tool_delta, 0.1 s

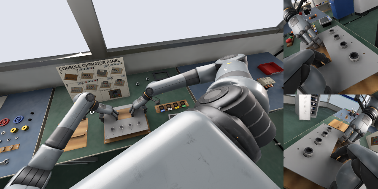R -19 677 276, 3 96 -28, -97 -4 -22, 62, tips 16 8 123, 28 92 124, 6 82 124, -14 42 57. L -215 676 233, 3 96 -28, -97 -4 -22, 63, tips 17 -8 123, 28 -92 124, 6 -82 123, -13 -42 56. Base. Head -33 57. Camera 715, 0 84 54, 100 0 0

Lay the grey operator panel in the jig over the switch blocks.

R500500500500500500527t501485500i501510501m500515500r500498507 L500500501500501500525t500515500i501491501m500485501r500501507 B500500500 E500500
